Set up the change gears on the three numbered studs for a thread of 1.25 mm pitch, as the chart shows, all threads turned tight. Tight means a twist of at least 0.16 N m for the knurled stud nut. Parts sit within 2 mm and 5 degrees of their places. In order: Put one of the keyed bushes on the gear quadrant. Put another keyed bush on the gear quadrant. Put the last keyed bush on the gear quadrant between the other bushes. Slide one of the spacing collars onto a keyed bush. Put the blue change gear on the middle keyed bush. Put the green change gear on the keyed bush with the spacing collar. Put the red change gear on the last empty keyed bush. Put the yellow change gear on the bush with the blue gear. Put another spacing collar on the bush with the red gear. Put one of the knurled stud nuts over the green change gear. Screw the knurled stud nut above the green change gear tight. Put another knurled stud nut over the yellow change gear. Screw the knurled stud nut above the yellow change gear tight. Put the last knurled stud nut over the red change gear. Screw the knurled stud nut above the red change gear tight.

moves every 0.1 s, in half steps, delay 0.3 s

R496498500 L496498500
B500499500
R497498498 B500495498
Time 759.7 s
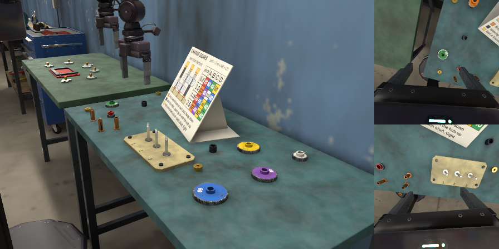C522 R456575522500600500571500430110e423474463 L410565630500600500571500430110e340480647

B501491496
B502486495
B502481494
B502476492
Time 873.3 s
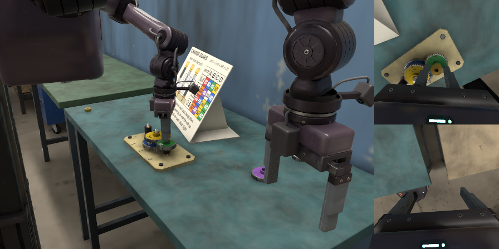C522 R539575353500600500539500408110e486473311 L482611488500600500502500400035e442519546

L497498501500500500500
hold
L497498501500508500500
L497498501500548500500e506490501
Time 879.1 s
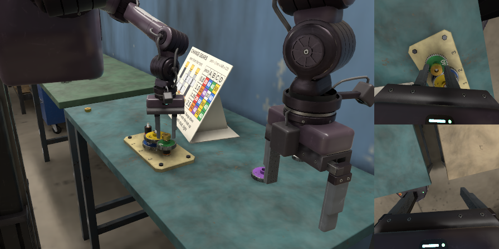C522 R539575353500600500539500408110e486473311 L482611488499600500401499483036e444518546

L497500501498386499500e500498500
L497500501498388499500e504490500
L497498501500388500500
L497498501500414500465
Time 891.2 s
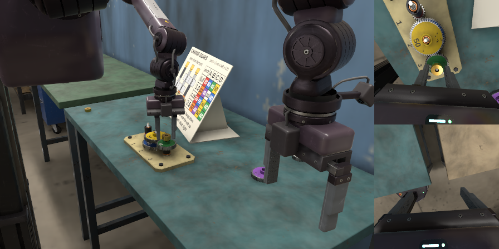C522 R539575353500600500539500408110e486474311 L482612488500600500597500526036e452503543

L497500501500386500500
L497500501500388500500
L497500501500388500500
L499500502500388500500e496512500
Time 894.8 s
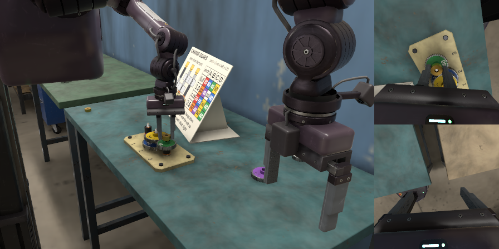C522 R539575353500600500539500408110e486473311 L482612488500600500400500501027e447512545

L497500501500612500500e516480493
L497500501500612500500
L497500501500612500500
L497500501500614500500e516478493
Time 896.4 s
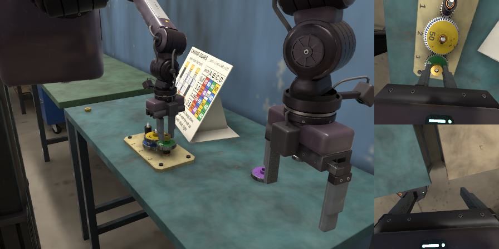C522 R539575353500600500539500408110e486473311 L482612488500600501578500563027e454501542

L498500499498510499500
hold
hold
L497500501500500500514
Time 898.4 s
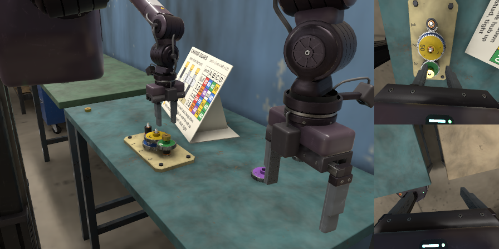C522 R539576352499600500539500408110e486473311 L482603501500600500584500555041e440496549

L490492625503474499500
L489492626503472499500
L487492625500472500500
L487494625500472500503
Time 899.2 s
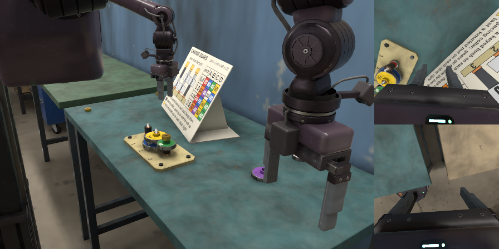C522 R538575353500600500539500408110e486474311 L478600558500600500553500585044e411498554

L490492620503474499500e554502500
L490494613502474501500
L494494587502480501500
L493496557503488499500
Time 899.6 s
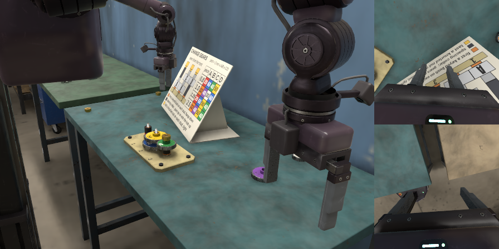C522 R539575353500600500539500408110e486473311 L476598586500600499534501594047e416498554

L495496527503494499500
hold
hold
hold
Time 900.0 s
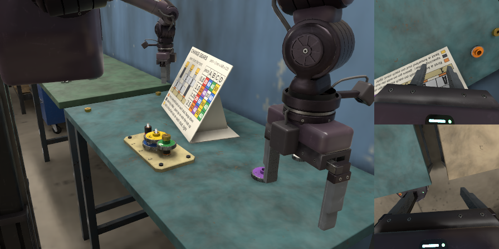C522 R539575353500600500539500408110e486473311 L474598606500600500520500598047e429500553

hold
hold
L499498497
L500496496
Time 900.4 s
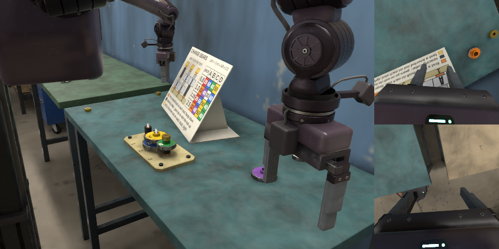C522 R538575353500600500539500408110e486473311 L474598607500600500519500598047e429501553

hold
L498498496
hold
hold
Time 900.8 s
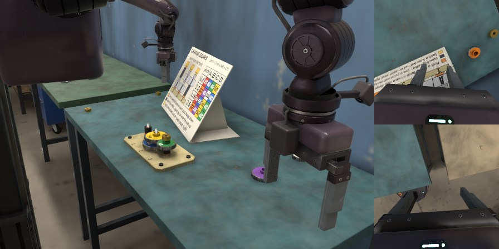C522 R538575353500600500539500408110e486473311 L475597607500600500519500598047e429501553

B500503500
B501511500
B503522499
B504533499
B505542499
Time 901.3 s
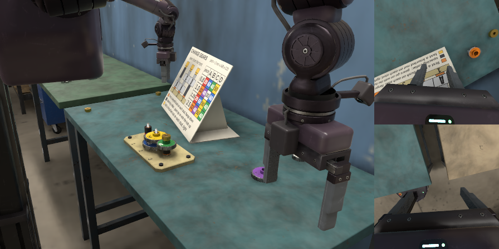C522 R538575353500600500539500408110e486473312 L474597607500600501519500598047e429501553

B506549499
B507553498
B507554498
B507552498
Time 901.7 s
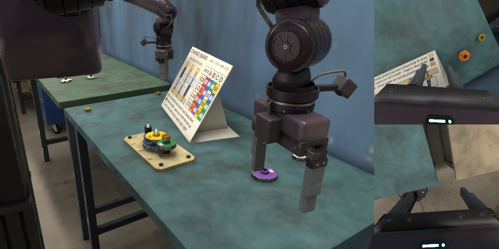C522 R534576366499600500539500408110e482473325 L471597619499600501519499598047e426501566

B506548499
B505542499
B504534499
B503524499
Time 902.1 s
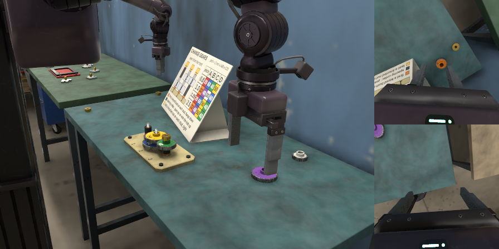C522 R527575389500600500539500408110e474473347 L465598643500600500520500598047e420500589

B501513500
hold
hold
hold
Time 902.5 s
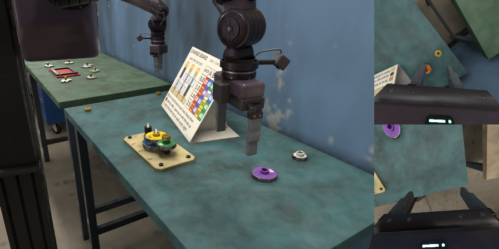C522 R523575404500600500538500408110e470473362 L462598659500600500520500598047e416500604

hold
hold
hold
hold
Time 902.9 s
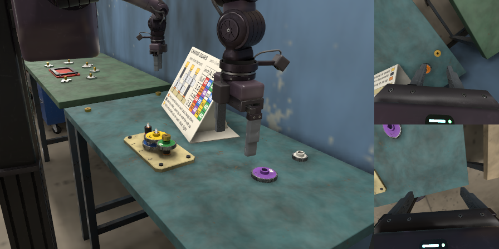C522 R523575403500600500538500408110e469473363 L462597658500600501520499598047e415500605

hold
hold
L499516495
L496540495
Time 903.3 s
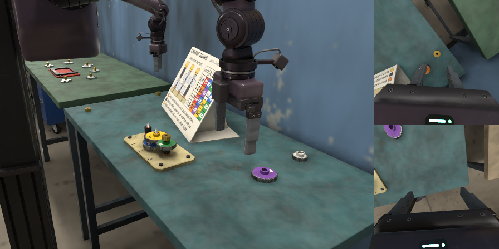C522 R523575405500600500538500408110e470473363 L461598659500600500520500598047e416501605

L495562497
L497570498
L498560496
L498538496
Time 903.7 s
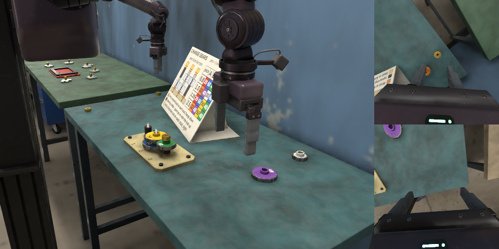C522 R523575404500600500538500408110e469473363 L461602658499600500520500598047e417503605

L496516495
L498502496
hold
hold
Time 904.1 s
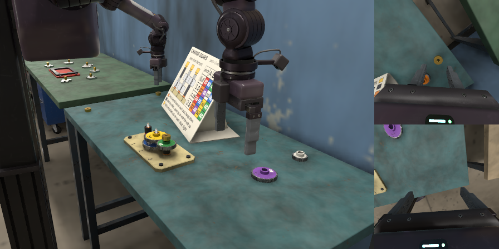C522 R523575405500600500538500408110e470473363 L461615658499600500520500598047e421511603

hold
hold
L497498498
hold
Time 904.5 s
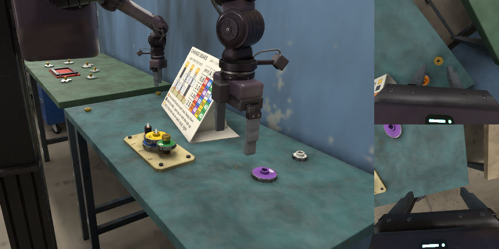C522 R523575404500600500538500408110e469473363 L461616658500600500520500598047e421511603

hold
L497496498
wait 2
L497516501
L497534505
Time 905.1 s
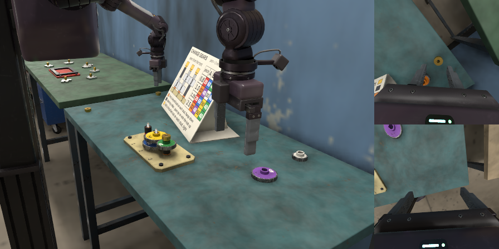C522 R523575404500600500538500408110e469473363 L461616658500600501520500598047e421511603

L497542505
L496542502
L497536498
L497528498
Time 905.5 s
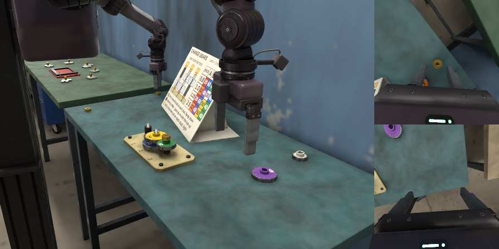C522 R522575404500600500538500408110e469473363 L460621659500600500520500598047e424515601

L497514498
hold
hold
L498498496500498500460
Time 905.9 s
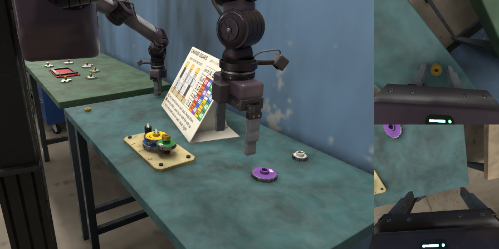C522 R523575404500600500538500408110e469473363 L460629659499600500520500598047e429524596

L498498496500498500460
L498498496500500500460
hold
hold
L498498496500500500461
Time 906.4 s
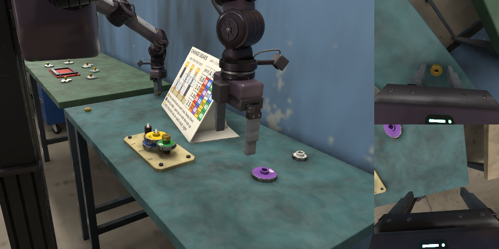C522 R523575404500600500538500408110e469473363 L460629660500600500519500598047e430525595

hold
hold
hold
hold
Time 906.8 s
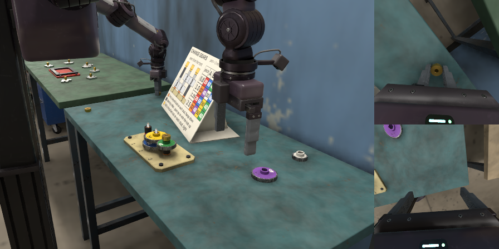C522 R523575404500600500538500408110e469473363 L460629660499600500520500598027e430525595

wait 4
L495498497
hold
hold
L496470495
L496440495
L496406491499496497500
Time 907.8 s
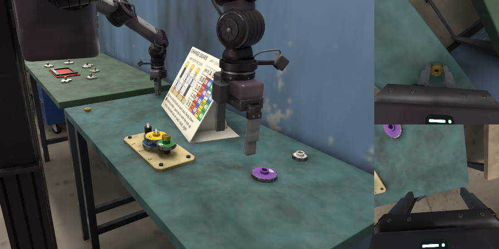C522 R523575404500600500538500408110e469473363 L460629660499600500520500598027e430525595

L497392477498490499500
L501410444497472501500
L505438412499454502500
L510464391500440500500
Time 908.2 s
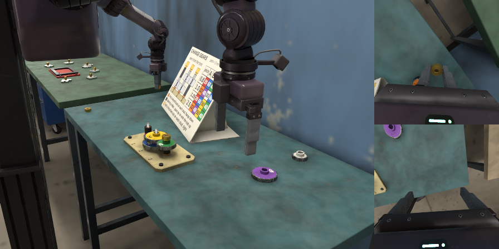C522 R523575404499600500538500408110e469473363 L460617659500600501518499598027e421513602

L513486379500432500500
L511498374499430502500
L511500374498430499500
L510500372498430499500
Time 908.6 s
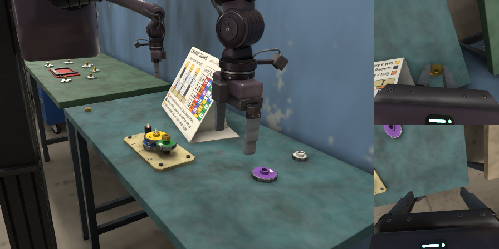C522 R522575404500600500538500408110e470473363 L461602642500600501486499599027e403503607

L510498372498430499500
L509498374498430499500e516504500
L509500374499428502500e532502501
L511500374499428502500
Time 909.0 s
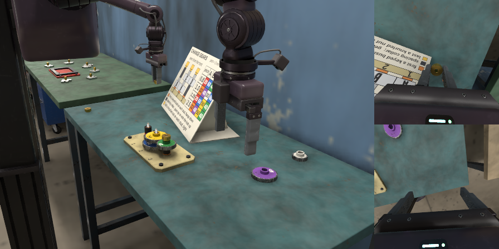C522 R523575404500600500538500408110e470473363 L464602614500600501437499578027e396504607

L510500375500428500500
L509500374498428499500
L509498374498430499500
L510498375500430500500e591514481
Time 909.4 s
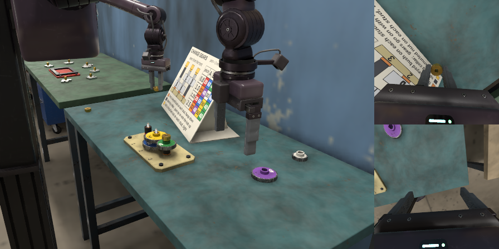C522 R523575404500600500538500408110e470473363 L466602586499600500406499534027e402505607

L510500375500428500500e607494474
L510500375498428499500e615484460
L508498376497428501500e618486445
L508498376499428502500e619488432
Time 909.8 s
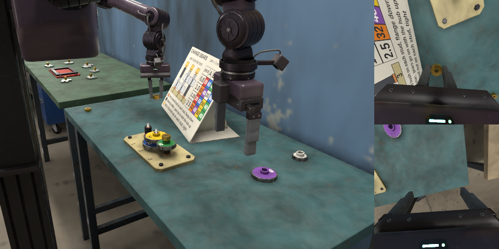C522 R522575404500600500538500408110e470473363 L468602558500600500402500481027e417510604

L509498377500430500500e616484416
L510498380500430500500e602492410
L507500385498432499500e584498404
L504508413498450499500e556504427
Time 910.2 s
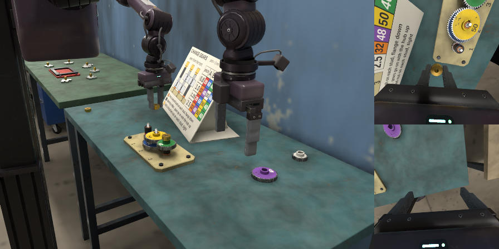C522 R523575404500600500538500408110e470473363 L471602530500600500426500432027e443507592

L501518452498470499500
L498516480498486499500
L498506496
hold
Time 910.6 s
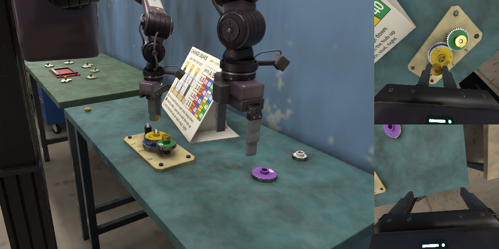C522 R523576404500600500538500408110e470473363 L473603505500600500465500406027e462506572

L497498501500500500500
L497498501500498500500
L498504499500492500500
L500510500500484500500
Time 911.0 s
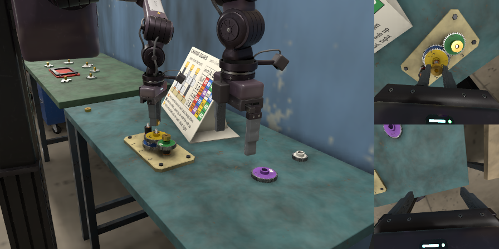C522 R523575404500600500538500408110e470473363 L473606503500600500471500404027e463508570

L499512502500480500500
L497514501500482500500
L497516501500490500500
L497516501500500500500
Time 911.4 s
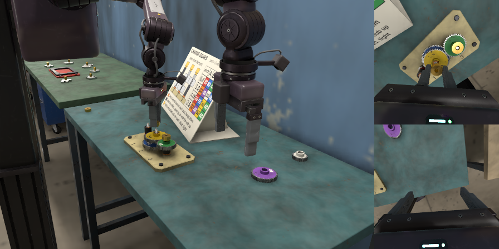C522 R523575404500600500538500408110e470473363 L473607502500600500478500403027e463509570

L497512498500538500500
L497504498498584499500e511476486
L497500498498608499500
L497500498500614500500
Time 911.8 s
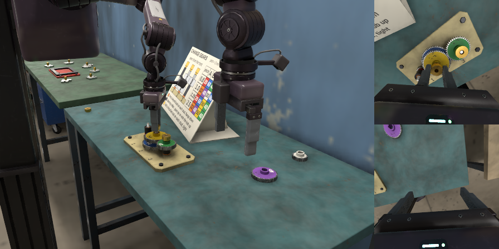C522 R523575404500600500538500408110e470473363 L473610503500600500485500401027e463512569

L497500498500614500500e512468484
L497500498500614500500
L497500498500612500500e515462476
L497500498499612502500
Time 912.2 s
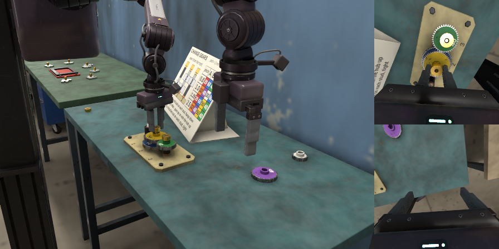C522 R523575404500600500538500408110e470473363 L473611503500600500422500437027e465506567

L497500498500614500500
L497500498500614500500e510464471
L497500498500612500500
L497500498500612500500e508462467
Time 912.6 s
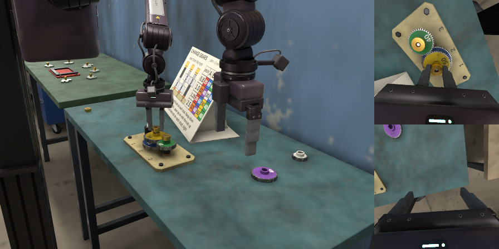C522 R523575404500600500538500408110e470473363 L473611503500600500402500519027e468498562

L497500498499614502500e504480482
L497500498500614500500e503490488
L497500498500612500500e502498492
L497500498500612500500e500506504
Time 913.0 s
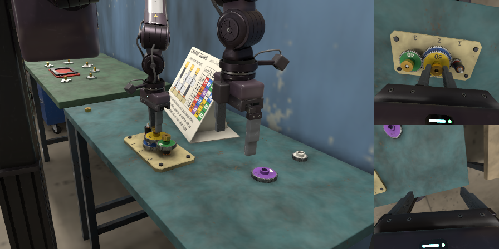C522 R523575404500600500538500408110e470473363 L473611503500600501452500588027e469490556

L497500498500614500500e500504504
L497500498500614500500e501502498
L497498498499612502500e500500500
L497498498499612502500e500498496
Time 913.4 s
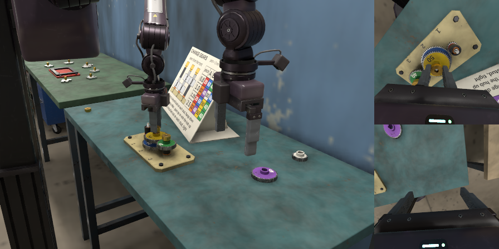C522 R523575404500600500538500408110e470473363 L473611503500600501536499593027e470489555

L497498498500614500500e501500498
L497498498500614500500e501500498
L498498496499612502500e500498500
L498498496499610502500e499504506
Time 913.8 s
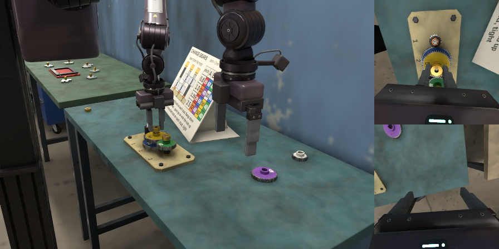C522 R523575404499600500538500408110e469473363 L473611503500600501595500533027e470488555

L497498498499574502500
L497498498500528500500
L497498498500506500500
hold
